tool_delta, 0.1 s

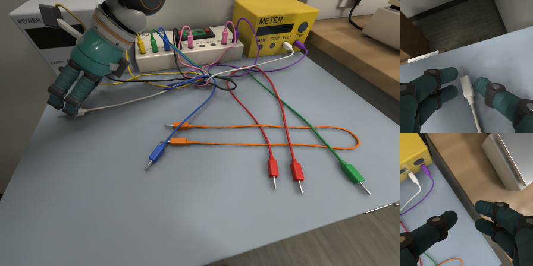R 320 3 362, 27 94 21, 94 -20 -28, 19, tips 0 -19 146, 12 18 147, -12 17 147. L -242 204 232, -69 67 -28, -7 32 94, 18, tips 0 18 146, 12 -17 147, -12 -17 147. Base. Head -15 52. Camera 233, 0 79 61, 100 0 0

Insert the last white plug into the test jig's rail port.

R500500500500500500501t500500500i500500499m500500500 L497503503500500500499t500500500i500499500m500500500 B500500500 E501500
